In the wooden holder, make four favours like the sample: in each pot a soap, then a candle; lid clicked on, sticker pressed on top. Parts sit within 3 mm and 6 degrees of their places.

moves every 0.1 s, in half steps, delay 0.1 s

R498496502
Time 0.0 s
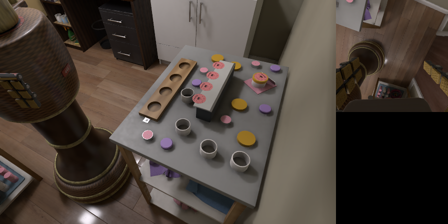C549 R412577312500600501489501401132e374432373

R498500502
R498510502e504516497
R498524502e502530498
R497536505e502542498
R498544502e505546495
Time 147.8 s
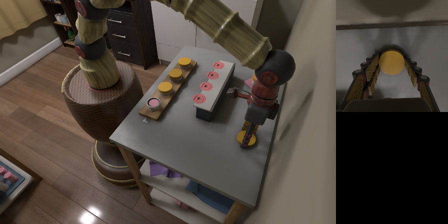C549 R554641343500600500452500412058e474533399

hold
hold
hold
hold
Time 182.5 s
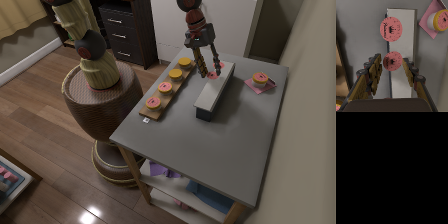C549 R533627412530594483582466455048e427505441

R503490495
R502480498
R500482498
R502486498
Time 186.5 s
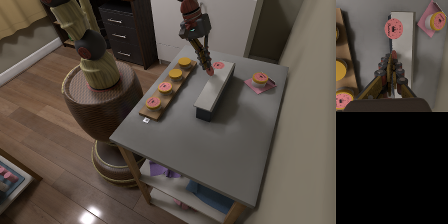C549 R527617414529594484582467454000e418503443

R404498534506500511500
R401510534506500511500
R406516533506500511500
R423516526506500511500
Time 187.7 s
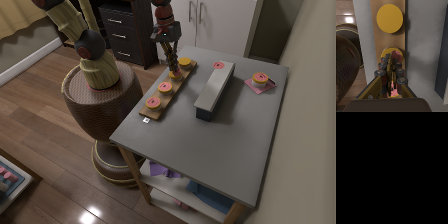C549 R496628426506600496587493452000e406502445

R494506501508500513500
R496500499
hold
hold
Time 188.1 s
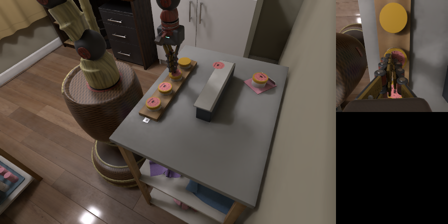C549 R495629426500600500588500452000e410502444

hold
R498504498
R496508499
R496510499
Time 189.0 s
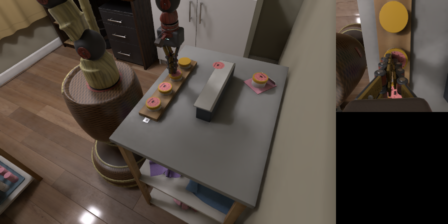C549 R495630426500600500588500452000e411502444

hold
hold
hold
R498498500
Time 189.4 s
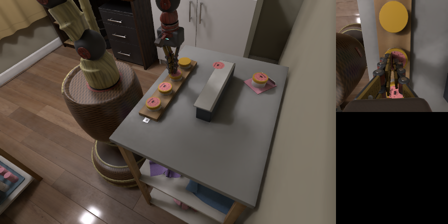C549 R495630426500600500588500452008e411502444

hold
hold
R498496498
hold
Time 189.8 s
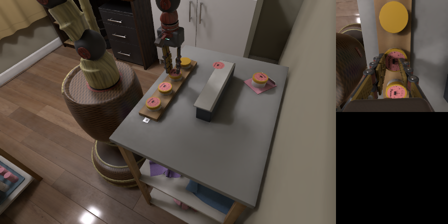C549 R495630426500600500588500452030e411502444

R492498501
R485500507
R483500507
R485498507
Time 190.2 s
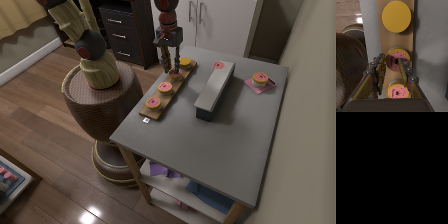C549 R493631427501600500588499452030e409502444

R491498504
R496500501
R498504498
R498504498
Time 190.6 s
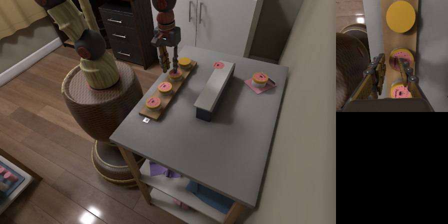C549 R492631428501600500588499452030e408502445

R498502498
hold
R498502498500500502500
hold
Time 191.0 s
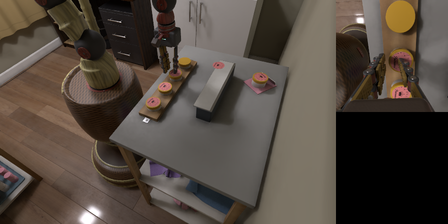C549 R492631428501600500588499452030e409502444

R496502499
hold
R496496499
R500492498
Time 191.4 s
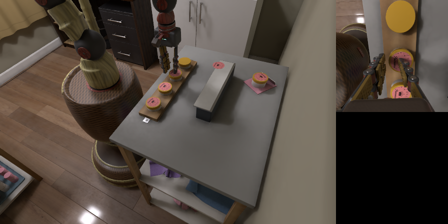C549 R492631428500600500588500452030e409502444

R511490492
R520492486
R523498484
R518502487
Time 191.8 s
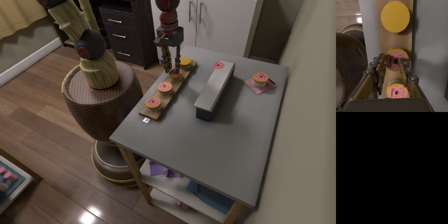C549 R495630426500600500588500452030e411502444

R511506492
R502508498
R500506500
hold
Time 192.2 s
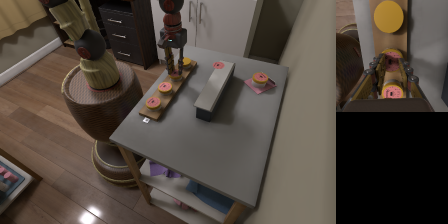C549 R497631425500600500588500452030e415502443

R502504500
R502500500
R502494500
R504486499500500498518
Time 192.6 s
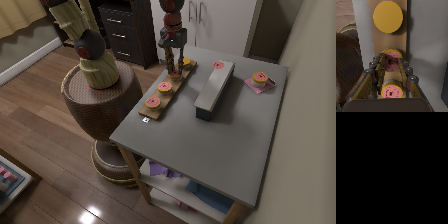C549 R498631425499600500588501452030e415503443

R510468500499500496500
R523456502497500494500
R558456506494500487500
R591464508488500480500
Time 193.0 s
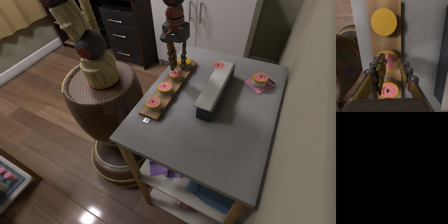C549 R502625425502600499588497452030e413502444

R610472511488500476500
R612476512487500474500
R606480511487500474500
R595482509489500475500
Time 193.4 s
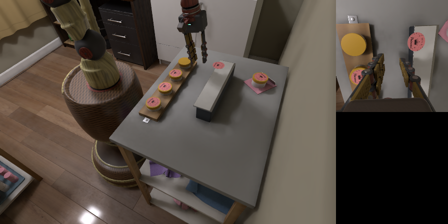C549 R525620427519598489585478453039e420502443

R570488506493500481500
R545492502494500487500
R520494500
hold
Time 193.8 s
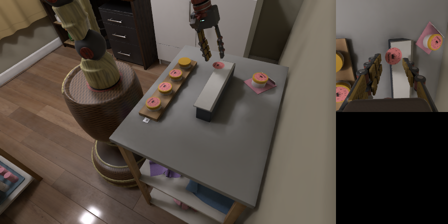C549 R539618429529594483582466454048e427504444

hold
hold
R501510496
R505524495
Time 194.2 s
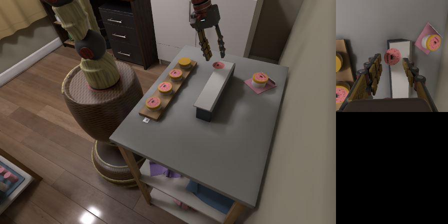C549 R539618429530594483582466454048e427504444

R509534492
R509534492
R507528493
R505520493
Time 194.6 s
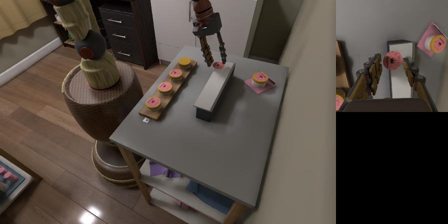C549 R541625428529594483582466454048e431505443

R505504493
R503490495
R502480498
R500482498
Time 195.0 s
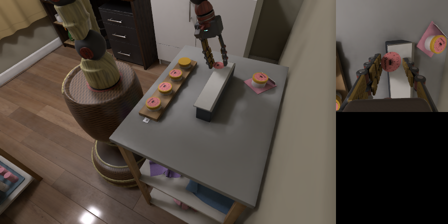C549 R542626427530594483582466454048e433506443

R502484498
R503488495500500500491
R505488495
R507492493500500500482
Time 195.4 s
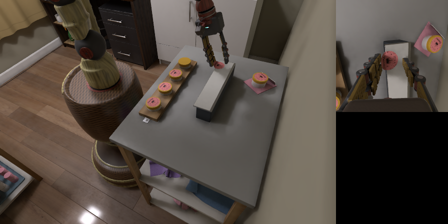C549 R543623426530594483582466454048e433505443

hold
R500498498502500498472
R494500501
R490500502500500500472
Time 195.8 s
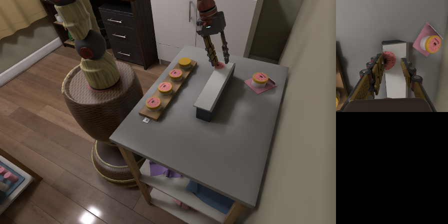C549 R544623426530594484582466454032e433505443

R488500502
R489504504
R485508507
R479512508
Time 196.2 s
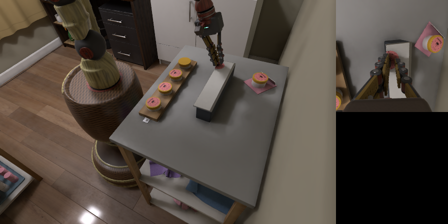C549 R542624427530594483582466454012e432505443

R485508505
hold
hold
R500496498500500500488
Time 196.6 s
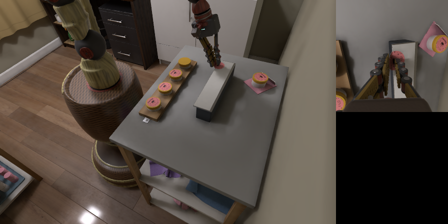C549 R540626428530594483582466454012e431505443

R498496498
hold
hold
hold
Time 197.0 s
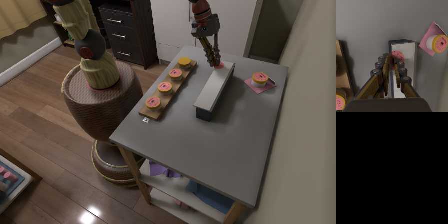C549 R540626428530594483582466455005e431505443

hold
hold
hold
hold
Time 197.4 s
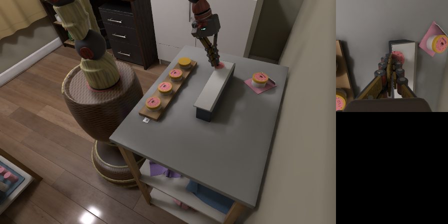C549 R540626428530594483582466455000e431505443

R498496500
R498494500
R496492501
R496490499
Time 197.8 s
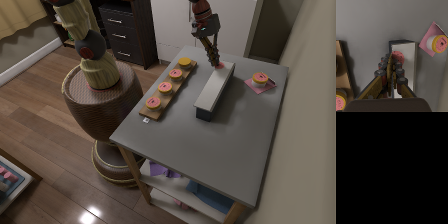C549 R540625428530594483582466455000e431505444

hold
hold
hold
R496476501
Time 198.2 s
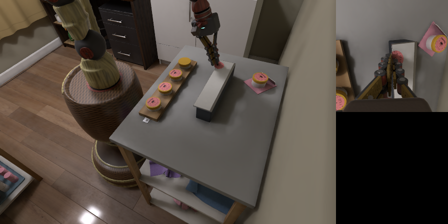C549 R540625428530594483582466454000e430505444

R491456504
R472450513502500502500
R448464526503500506500
R428482537506500509500
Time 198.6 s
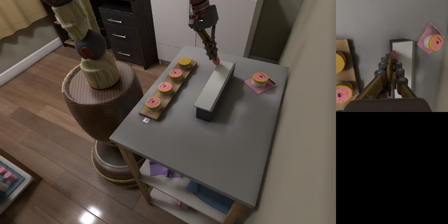C549 R534617431529595484583467454000e422503444

R413500546506500511500
R407512549506500511500
R411516549506500511500
R428514537506500511500
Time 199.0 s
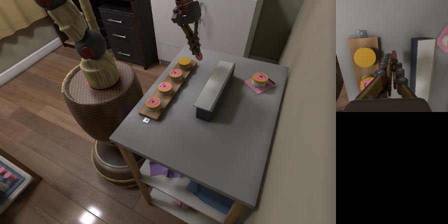C549 R518618440523596487584473453000e412502445

R446514526506500509500
R470518516
R485524507503498504500
R491524504505498507500
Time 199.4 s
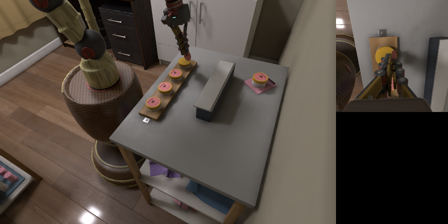C549 R509623446518598490586479453000e407502444

R489524504508500513500
R488522502509502519500
R490518502510500521500
R494510501509500517500
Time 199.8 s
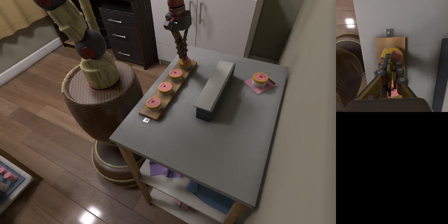C549 R507628446506600496587493452000e415502445

R496506501508500513500
hold
hold
hold
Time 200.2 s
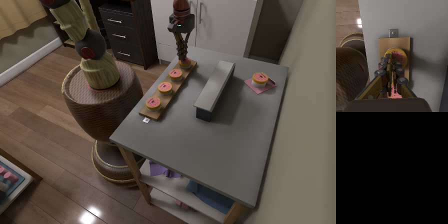C549 R507629447500600500588500452000e419503445

R497498496
R497500496
R497504496
R498506498
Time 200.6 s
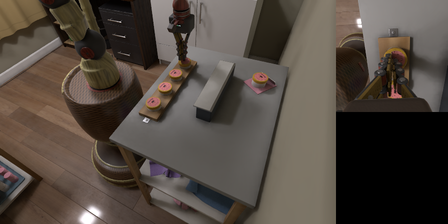C549 R507629447500600500588500452000e420503445

R498506498
R498506498
hold
hold
